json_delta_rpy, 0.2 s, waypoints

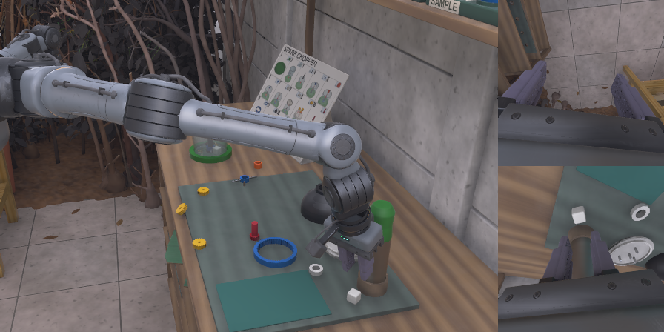R -117 -864 95, 23 -20 -95, 66 75 0, 29. L 666 -11 141, 0 0 -100, 0 100 0, 94. Base. Camera -934 -679 716, 89 2 -45, 3 -100 0

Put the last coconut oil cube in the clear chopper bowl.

{"right": {"position": {"x": -1.0, "y": 0.0, "z": -5.2}, "rotation": {"roll": -0.1, "pitch": 0.1, "yaw": 0.0}}, "left": {"position": {"x": -0.1, "y": -0.1, "z": -0.1}}, "base": {"forward": 0.1, "left": 0.0, "turn_left": 0.0}}
